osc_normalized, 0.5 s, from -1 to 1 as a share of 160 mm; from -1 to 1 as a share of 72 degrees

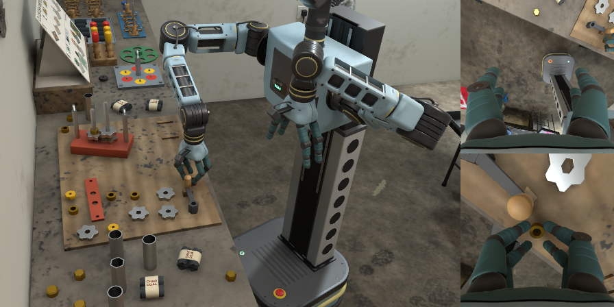R 423 -66 47, 0 0 -100, 45 -89 0, 18, tips 19 -17 131, 19 17 131, -19 17 131, -19 -17 131. L 376 295 363, 0 0 -100, 0 -100 0, 112, tips 19 66 131, 19 -66 131, -19 -66 131, -19 66 131. Base. Camera 1104 984 1051, -50 -64 -59, -81 58 6

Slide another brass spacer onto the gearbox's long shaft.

[0.003, -0.001, -0.067, 0.000, 0.000, 0.000, 0.96, 0.000, 0.063, 0.000, 0.000, -0.049, 0.000, 0.000, -0.059, 0.000, 0.000, 0.053, 0.000, 0.000, 0.000, 0.000, 0.000, 0.000, 0.000, -1.00, 0.000, 0.000, 0.000, 0.000, 0.000, 0.000, 0.000, 0.000, 0.000, 0.000, 0.000, 0.000, 0.000, 0.000, 0.000]
